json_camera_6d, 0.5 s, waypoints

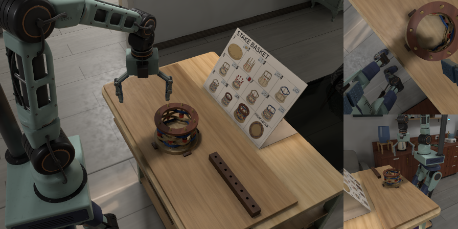R -90 -49 1164, -1 72 70, 100 -4 6, 138. Base. Camera 1874, 0 -71 -70
{"arm": {"position": [-0.090, -0.049, 1.164], "rotation": [-0.077, -0.696, 0.714, 0.997, -0.044, 0.065], "gripper": 0.138}, "base": [0.000, 0.000, 0.000]}

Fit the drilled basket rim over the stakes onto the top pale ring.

{"done": true}
